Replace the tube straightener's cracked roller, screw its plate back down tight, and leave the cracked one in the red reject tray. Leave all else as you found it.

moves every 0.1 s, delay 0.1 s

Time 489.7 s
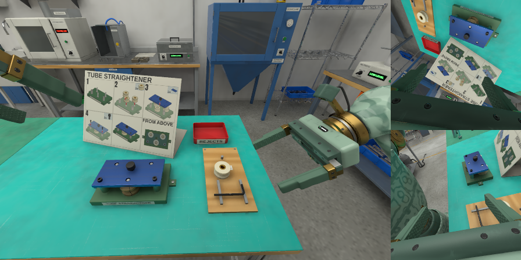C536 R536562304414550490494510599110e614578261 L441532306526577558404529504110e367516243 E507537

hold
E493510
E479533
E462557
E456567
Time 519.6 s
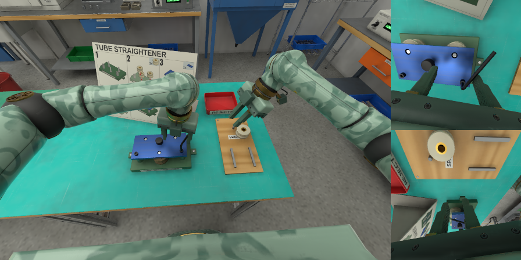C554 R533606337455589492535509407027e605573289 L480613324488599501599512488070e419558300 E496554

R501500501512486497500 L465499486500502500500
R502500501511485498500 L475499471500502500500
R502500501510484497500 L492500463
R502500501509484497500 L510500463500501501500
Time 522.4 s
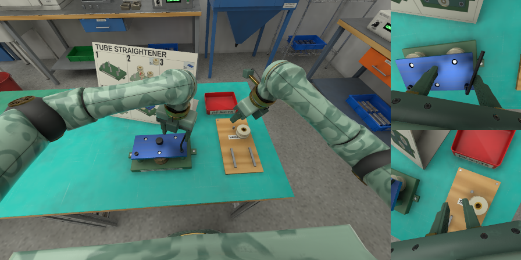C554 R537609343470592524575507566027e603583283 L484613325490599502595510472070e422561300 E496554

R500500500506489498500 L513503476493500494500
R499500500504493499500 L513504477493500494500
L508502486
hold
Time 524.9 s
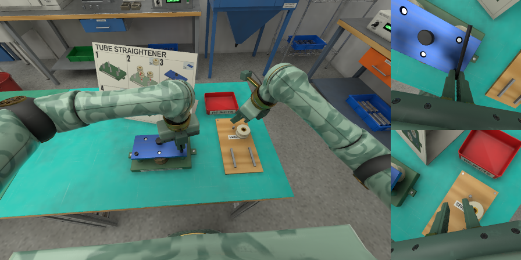C554 R537609343469591527566500575027e603583282 L488614316500600500593500536005e418559300 E496554

L499499499500482500500
L499499499500483500500
L499496499500486500500
L499492499501489500500
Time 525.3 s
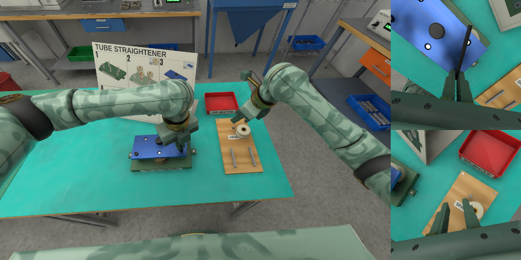C554 R537609343469591527566500575027e603583282 L488614316500600500581500558005e417558300 E496554

L498485499
L496479499500500500500
L486482499499507500500
L474490498499512500500e477498491
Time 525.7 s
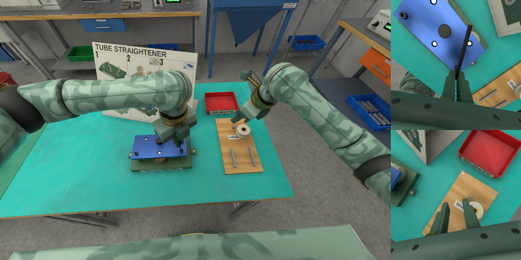C554 R537609343469591527566500575027e603583282 L485606316500600500581500558005e414552300 E496554

L466497497500516500500e470505486
L462500497500518501500e468506483
L461501496499518501500
L461501497499518501500
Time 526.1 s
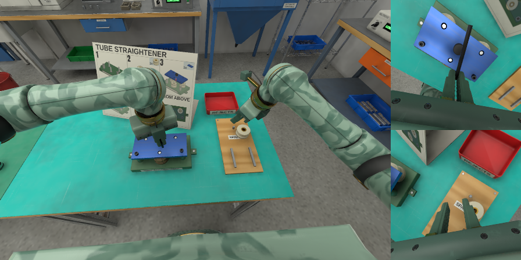C554 R537609343469591527566500575027e603584282 L469606315500600500593500536005e400555293 E496554

L461502496500518500500
L462501496500517500500
L469501497500514501500
L478501498499511501500
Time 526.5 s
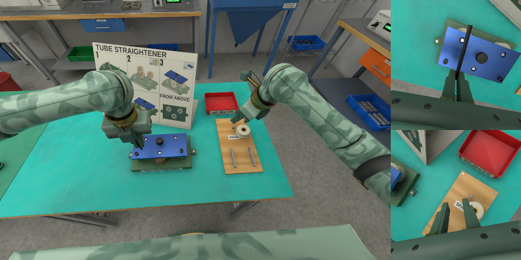C554 R537609343469591527566500575027e604584282 L454607313500600500599500511005e388556283 E496554

L488500499
L496499500500502500500
hold
hold
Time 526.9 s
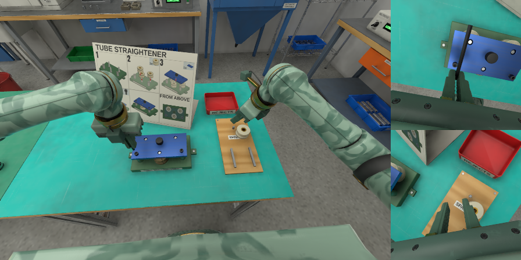C554 R537609343469591527566500575027e603584282 L451607313500600500600500506005e386556281 E496554

hold
hold
L499505500e501507499
L499510501
L498512501
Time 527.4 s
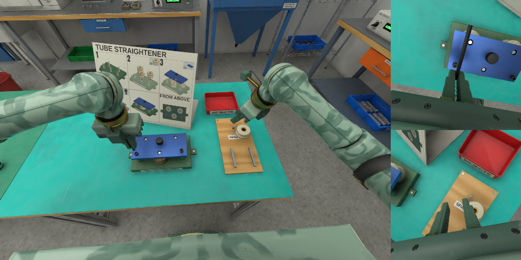C554 R537609343469591527566500575027e604583282 L450609313500600500600500506005e386558281 E496554

L498511501
L499510500
L500507500
L500505500
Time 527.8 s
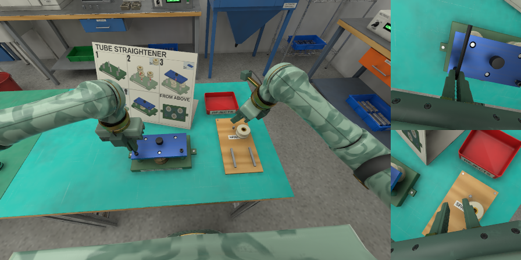C554 R537609343469591527566500575027e604583282 L450613314500600500600500506005e386561280 E496554

L500504499
L500505499
L500505499
L500503499
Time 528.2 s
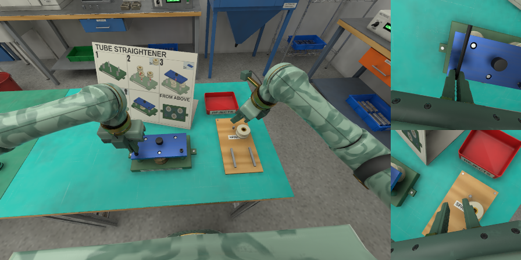C554 R537609343469591527566500575027e604583282 L450615314500600500600500506005e386562279 E496554

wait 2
L500501499500500500540
L500501499500500500540
L500501499500500500540
L500500500500500500532
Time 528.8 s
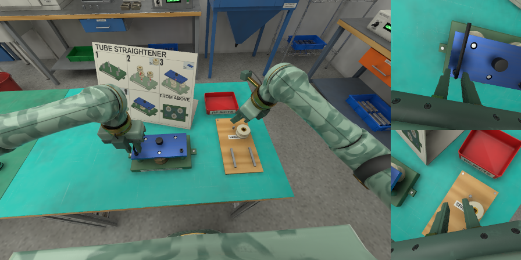C554 R537609343469591527566500575027e604583282 L450616314500600500600500506045e386562279 E496554

hold
hold
L495498506500500502500
L487495518500501505500
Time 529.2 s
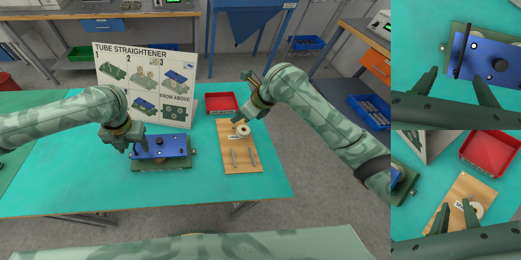C554 R537609343469591527566500575027e604583282 L449616314500600500600500506070e386562280 E496554

L476494521499502507500
L465495513499501508500
L462497497500501507500
L467498479501502504500
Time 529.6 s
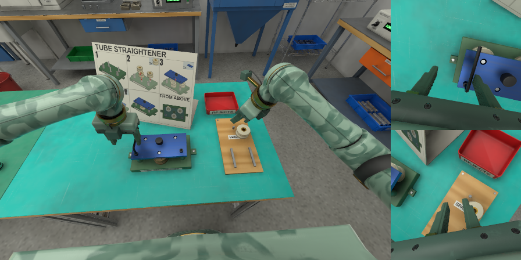C554 R537609343469591527566500575027e603583281 L438614320490599499599510504070e383558278 E496554

L480499467500502501500
L498499462500502500500e486500481
L517499467e500504497
L532500478499502500500
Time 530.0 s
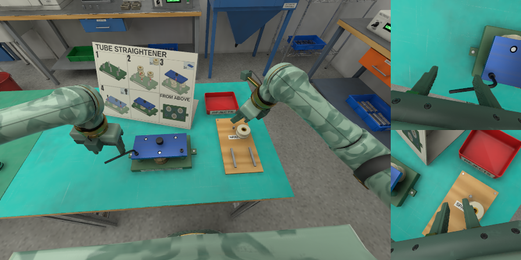C554 R537609343469591527566500575027e604583282 L433614307488599501599512501070e378557271 E496554

L538500494499502500500
L537500513
L526499528500501500500
L510499537500502500500
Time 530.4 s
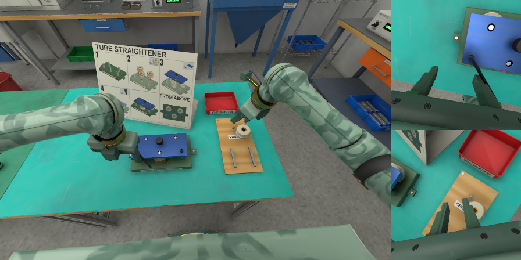C554 R537609343469591527566500575027e603583282 L448614308487599500599513499070e388559283 E496554

L491499536500502499500
L475499529500502499500
L464499514501502500500e482502482
L461499496501502500500e475501474
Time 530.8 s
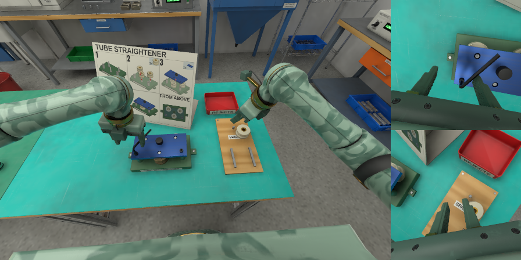C554 R537609343469591527566500575027e603583282 L442614322488599500599512496070e387559281 E496554

L468500479
L482500466500502500500
L500499463
L518499466500501500500
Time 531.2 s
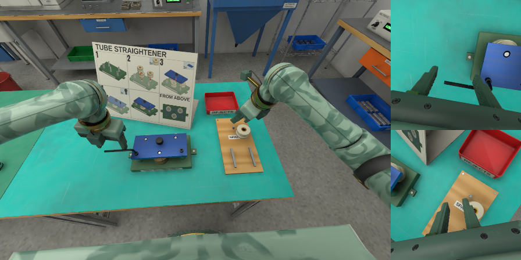C554 R537609343469591527566500575027e604583282 L431613312488599501599512493070e378558270 E496554

L531499479500502500500
L539499496
L536500514499502500500
L526500529e528506526
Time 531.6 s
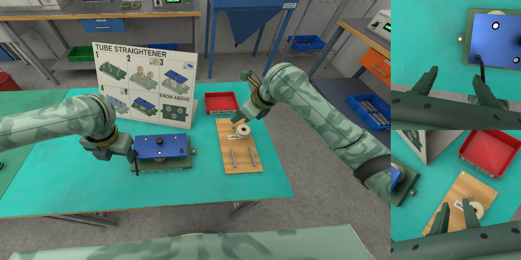C554 R537609343469591527566500575027e604583282 L445613306488599501599512491069e386559280 E496554

L509499536500502500500e519505516
L490499536e506503504
L474500528501502500500
L463500513
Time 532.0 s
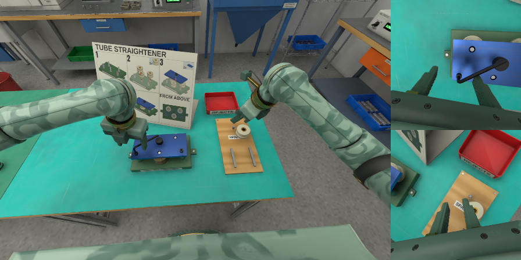C554 R537609343469591527566500575027e603583282 L446613320488599501599512489070e389560283 E496554

L462499495500502500500
L468499478500502500500
L483499467
L501499462500501500500
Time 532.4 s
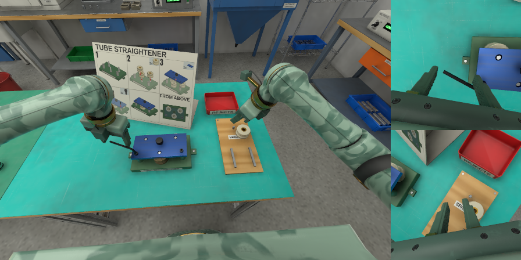C554 R537609343469591527566500575027e604583282 L432613316488599502598512486070e379559272 E496554

L519499467500502500500
L533499479500502500500
L539500497499502500500e524508527
L537500515499502500500
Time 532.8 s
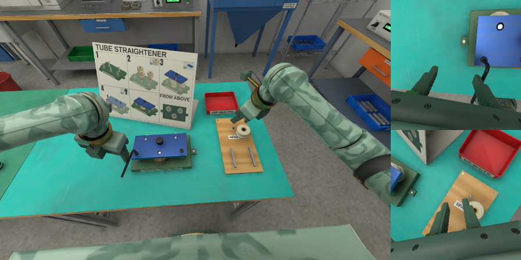C554 R537609343469591527566500575027e604583282 L441613305488599503598512483069e383560277 E496554

L525499529
L508499537500502500500
L489500536
L472499528501502500500
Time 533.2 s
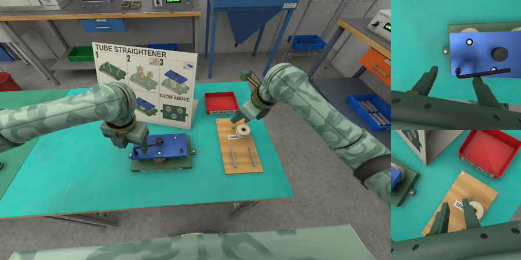C554 R537609343469591527566500575027e603583282 L448613318488599502597512480070e391561284 E496554

L463499512
L462499493501502500500e475501473
L470499477
L484499465500501500500
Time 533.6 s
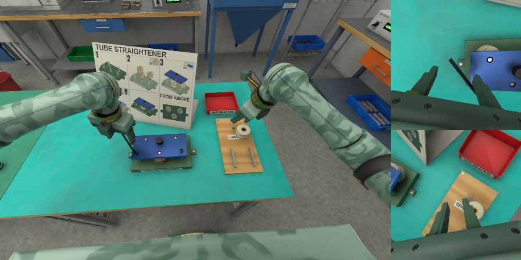C554 R537609343469591527566500575027e603583281 L434613321488599503597512478070e381561274 E496554

L502500463500502500500
L520500468
L533499481499502500500
L539499498
